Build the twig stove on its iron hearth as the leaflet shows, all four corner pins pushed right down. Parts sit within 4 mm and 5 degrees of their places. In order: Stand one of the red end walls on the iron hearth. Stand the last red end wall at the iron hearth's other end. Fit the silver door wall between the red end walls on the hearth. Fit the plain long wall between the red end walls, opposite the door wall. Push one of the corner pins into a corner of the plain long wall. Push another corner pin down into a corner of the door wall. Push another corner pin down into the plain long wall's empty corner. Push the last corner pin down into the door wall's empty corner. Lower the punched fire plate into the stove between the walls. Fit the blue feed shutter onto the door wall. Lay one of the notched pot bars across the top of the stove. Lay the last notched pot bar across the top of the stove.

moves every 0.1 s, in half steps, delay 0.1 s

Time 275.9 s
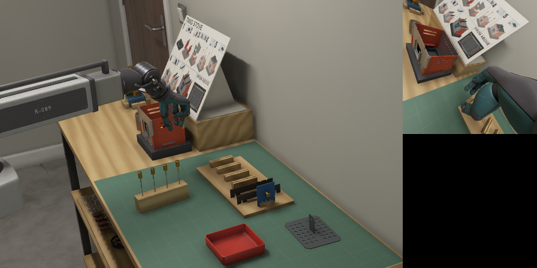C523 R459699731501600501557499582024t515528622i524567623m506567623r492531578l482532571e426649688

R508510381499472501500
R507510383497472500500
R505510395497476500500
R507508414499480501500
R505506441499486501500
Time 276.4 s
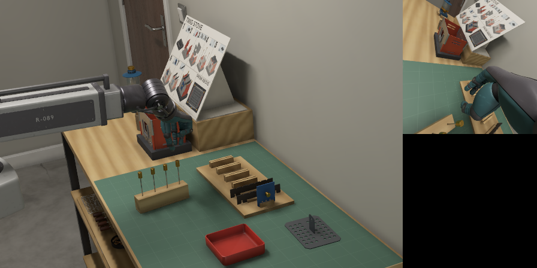C523 R460702700501600501536499593024t515528622i524567623m506567623r492531578l482532571e431651662

R504504465496492501500
R501504484496496501500
R503502497499498501500
hold
hold
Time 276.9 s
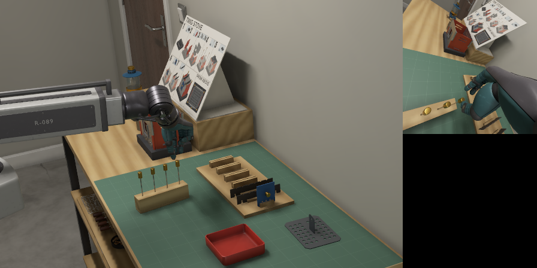C523 R461702693500600500530500595024t515528622i524567623m506567623r492531578l482532571e432651658

hold
hold
hold
R500502503
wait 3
R503508500
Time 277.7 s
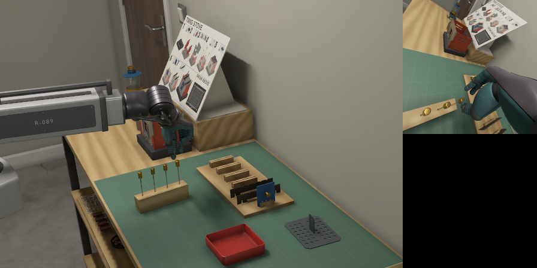C523 R461702693500600500530500595024t515528622i524567623m506567623r492531578l482532571e432651658

R503516500
R503526497
R503534497
R501530499
R501520499
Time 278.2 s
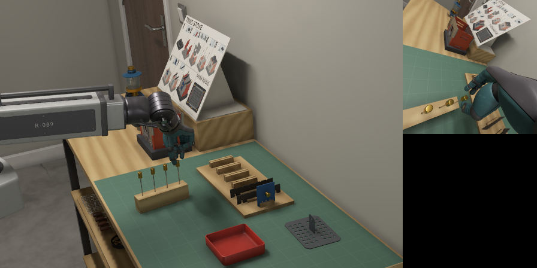C523 R461708692500600500530500595024t515528622i524567623m506567623r492531578l482532571e433655658

R501510501
R501504501
hold
hold
Rt500502500i500495499m500499500
Rt500505500i500491498m500495500
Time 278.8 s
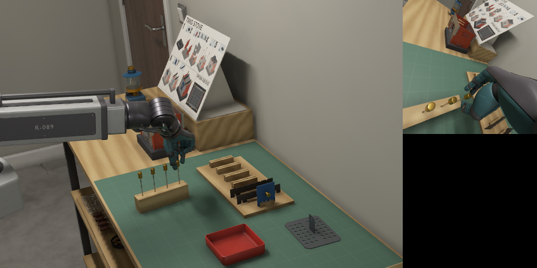C523 R461711692500600500530500595023t515528622i524565623m506567623r492531578l482532571e433658658

Rt500505500i500493499
Rt500505500i500498500m500495500
Rt500504500m500495500
Rt500504500i500498500m500495500
Rt500504500i500495499m500495500
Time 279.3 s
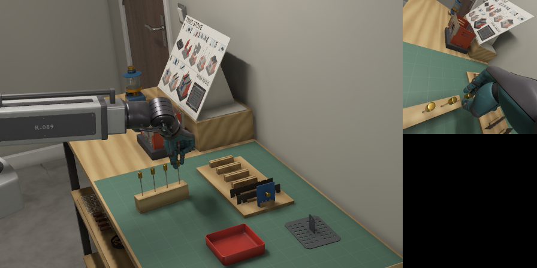C523 R461711692500600500530500595009t515535622i524559622m506559623r492531578l482532571e433658658

Rt500504500i500495499m500495500
Rt500499500m500495500
Rt500504498i499498499m500499499l501500500
Rt501510496i499497499m500498498r500499496l501500497
Rt501512496i499497499l502499496
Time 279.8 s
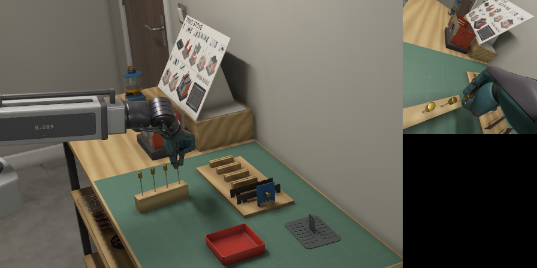C523 R461711692500600500530500595004t515537622i524556621m506556623r492531578l482532570e433658658

Rt501510497m500497498r500499496
Rt501508497i498495499m500496498r500499496l502499496
Rr500499496l501499496
Rm500495498r500499496l501499496
Rt501508497r500499496l501499496
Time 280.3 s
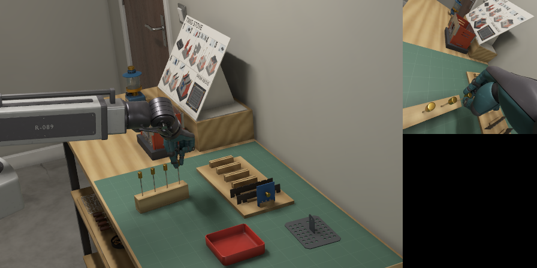C523 R461711692500600500530500595003t515538622i524556621m506556622r492530572l483530563e433658658

R501498501t501509497r500499496l501500497
R501486501r500499496l501500498
R501472501t501510496r500499496l500501498
R501454501
R501438501r500500496l500501499
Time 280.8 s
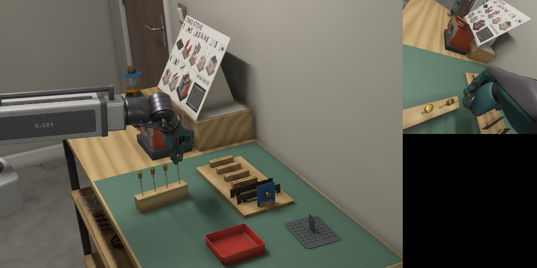C523 R461704692500600500530500595003t515538622i523556621m507556622r492528567l483530558e432652658

R500434506
R500438517
R499454544500504500500
R499470572500508500500
R496474598500508500500
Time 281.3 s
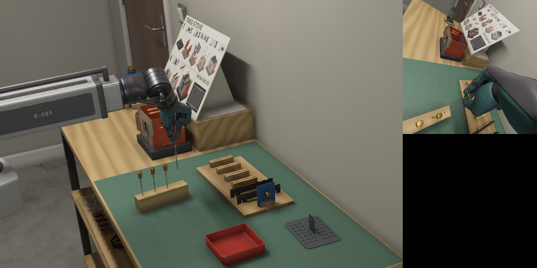C523 R460690702500600500533500594003t515538622i523556621m507556622r492528565l483531557e431641665

R493472615500510500500
R493470620501512499500
R493470620503510500500
R493472620501510501500
R495470622501512499500
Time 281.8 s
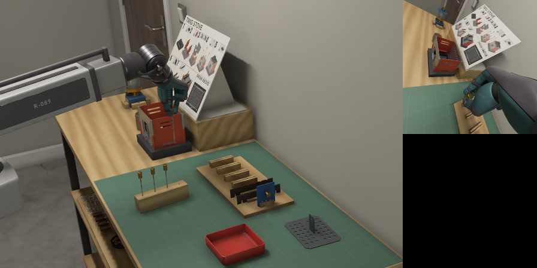C523 R458682734500600499542501591003t515538621i523556621m507556622r492528565l483531557e430634693

R495470622501512499500
R493472620503510500500
R493472620503510500500
R493470620500510500500
R495470619500510500500
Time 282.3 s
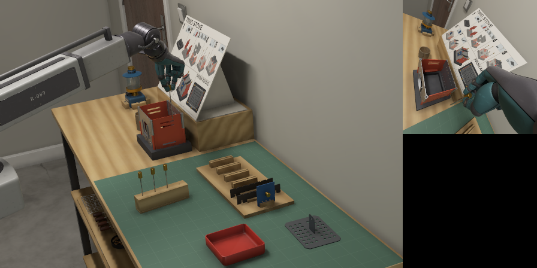C523 R455673768500600499551501586003t515538621i523556621m507556622r492528565l483531557e428627724

R495470619503512500500
R492470619503512500500
R492472616501510499500
R495476607501510499500
R497484593501508499500
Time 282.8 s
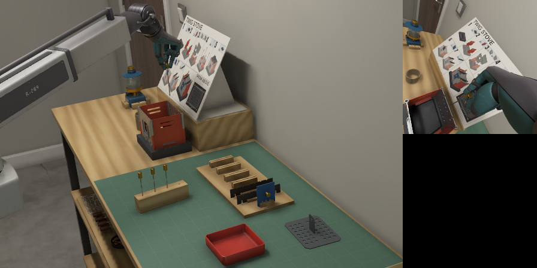C523 R453666797500600499559501581003t515538621i523556621m507556622r492528565l483531557e426621750

R499508566501506499500
R497534540
R500540517501502501500
R501530504
R501516499
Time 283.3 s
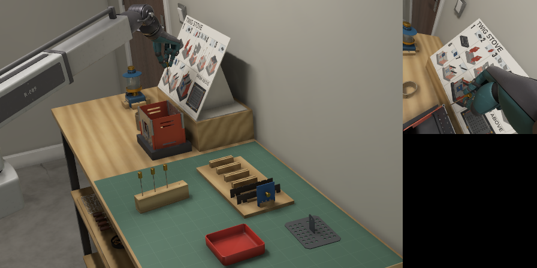C523 R452671811500600499563501578003t515538621i523556621m507556622r492528565l483531557e425624766

hold
hold
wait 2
R503498497
R503498494t501509497i500496499m499495498r499501498l501500500
hold
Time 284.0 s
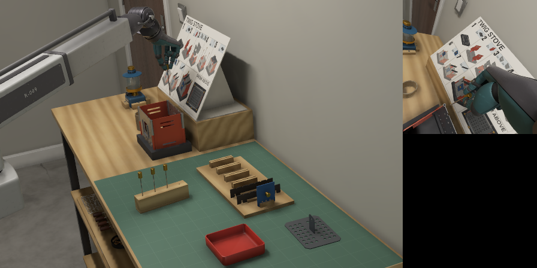C523 R452673810500600500563500578003t515538622i524556621m506556622r492528565l483531557e425626765

hold
hold
R497506503
R492510506
R489512509
R490512507
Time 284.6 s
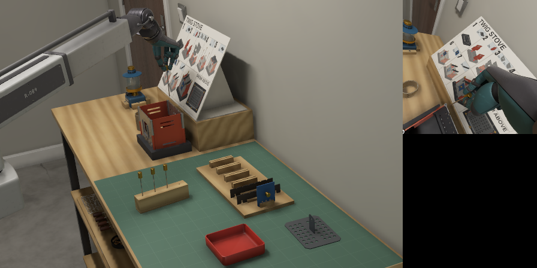C523 R451674811500600500563500578003t515538622i524556621m506556622r492529565l483531557e423627766

R496508504
hold
hold
hold
R503502497
R503504497
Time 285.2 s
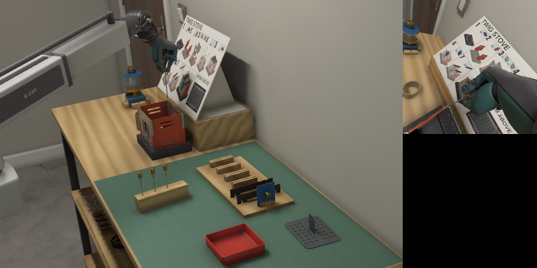C523 R450676812500600500563500578003t515538622i524556621m506556622r492529565l483531557e423628767

R503506497
R503510497
R501512499
R501512499
R501508499
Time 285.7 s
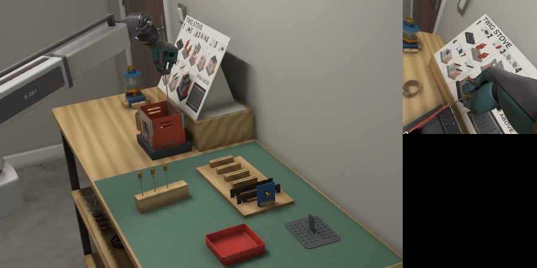C523 R450678812500600500563500578003t515538622i524556621m506556622r492529565l483531557e423631767

hold
hold
hold
R501506499
R500518497
R499534499
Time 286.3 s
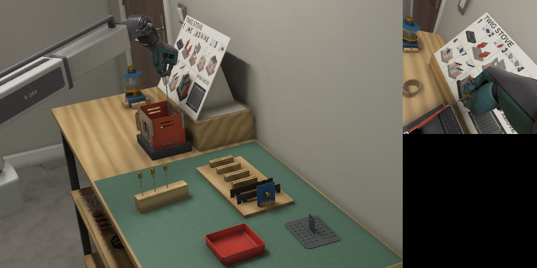C523 R450680812500600500563500578003t515538622i524556621m506556622r492529565l483531557e422633766

R499548499
R500562497
R501568499
R501560499
R501546499
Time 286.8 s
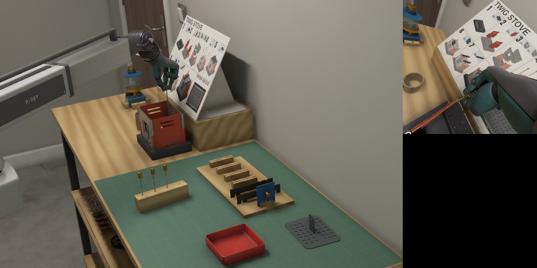C523 R449696812500600500563500578003t515538622i524556621m506556622r492529565l483531557e422647766

R501532499
R501520499
R501510499
hold
hold
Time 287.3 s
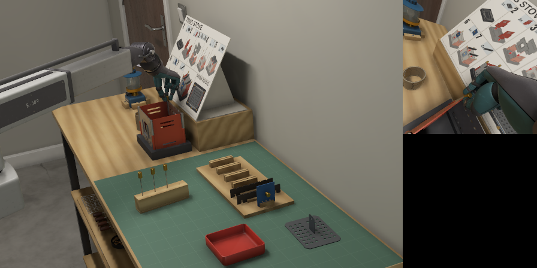C523 R449702812500600500563500578002t515538622i524555621m506556622r492529565l483531557e422651766

R501498499t501504499i499498500m500498499r500500499l500500501
Rt500499500i500499500m500499500r500500501l500500501
Ri500501500m500501500r499500500l501500500
Rr500500499l501500500
Rt500500499i500502501m500502500r500500499
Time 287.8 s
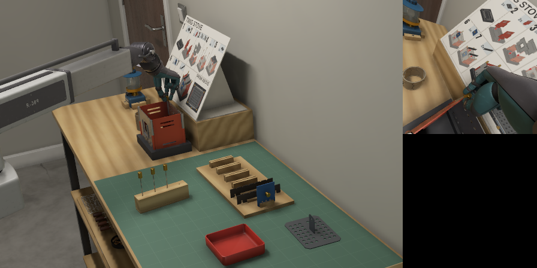C523 R449702812500600500563500578005t515536622i525556622m506556623r492529565l483531557e422651766

Rt500499500m500502500
R501498499t500495500i500505501m500506500r500500501l500500501
R501494499t500492500i499510501m500509500r500500504l500500502
R503486500i499509501r499502509l500500508
R503474497t500496500i499505500l500500506
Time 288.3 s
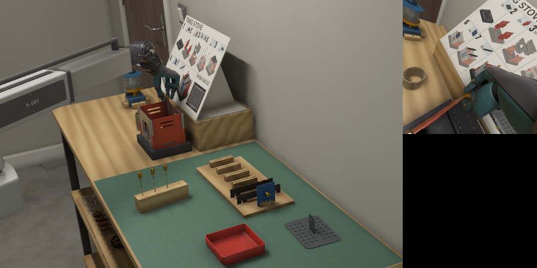C523 R449701812500600500563500578019t515530622i524564623m506564623r492529568l483531558e422651766

R501456493500502500500r499502507l499501510
R501444484500506500500m501501500r500501503
R503456463500516500500r500501503
R503478438500528500500
R504496414500540500500r500500501l500501502
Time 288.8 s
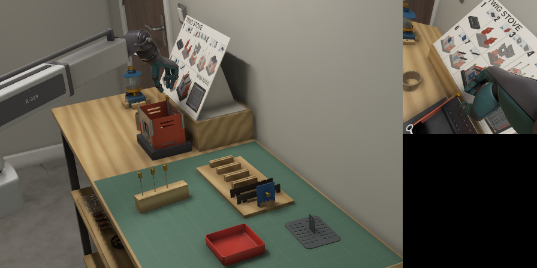C523 R449690806500600500570500572024t515528622i523567623m507567623r491531577l482531569e420642763

R504508394500548500500
R505512384500552500500
R504514383499554501500
R504514383497554500500
R502514381497554500500
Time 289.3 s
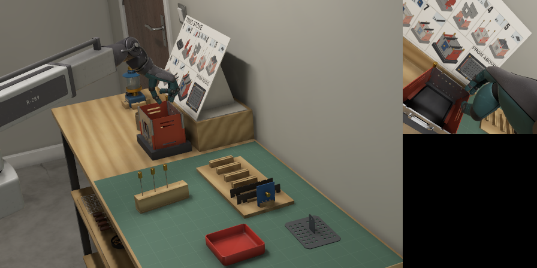C523 R450693777500600501595500533024t515528622i523567623m507567623r491531578l482532570e412643744

R502514381497554500500
R504516380497556500500
R505516381497556500500
R504516383499554501500
R504514383499554501500
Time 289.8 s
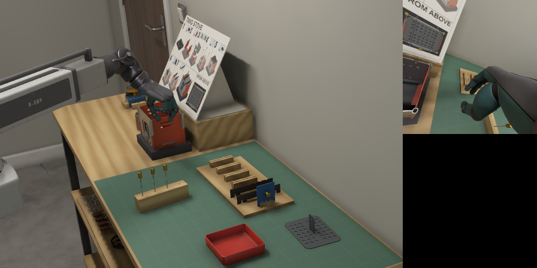C523 R451696744500600501598500481024t515528622i523567623m507567623r491531578l482532570e408646726

R504514383497554500500
R504516383497554500500
R504516383499554501500
R504514383499556501500
R504514385496554501500
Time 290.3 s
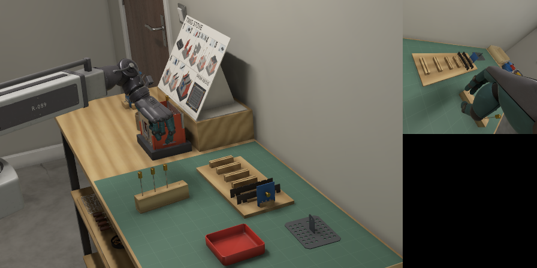C523 R451700708500600502573501431024t515528622i523567623m507567623r491531578l482532570e411649706

R504514397496548501500
R504512414499540501500
R503508441499528501500
R501506465499516501500
R503504486499508501500
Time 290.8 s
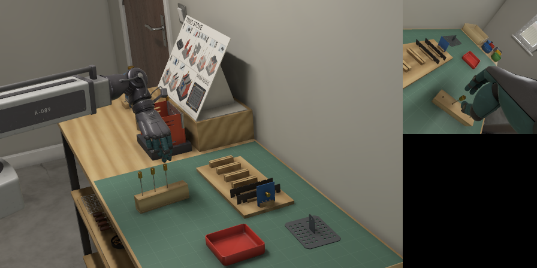C523 R452703688500600501547501412024t515528622i523567623m507567623r491531578l482532570e416651694

hold
hold
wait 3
R501502501
hold
hold
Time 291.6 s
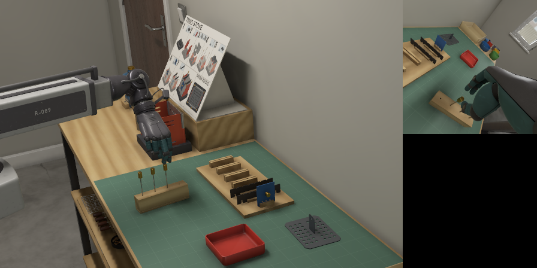C523 R452703688500600500546500411024t515528622i523567623m507567623r491531578l482532570e416652695

hold
R503506500
R503514500
R504526501
R503532503
R501526501
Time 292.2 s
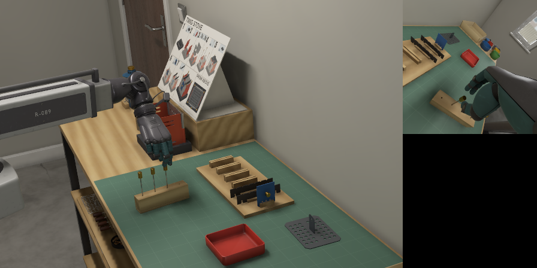C523 R452706688500600500546500411024t515528622i523567623m507567623r491531578l482532570e417654695

R503518500
hold
hold
R500500500
hold
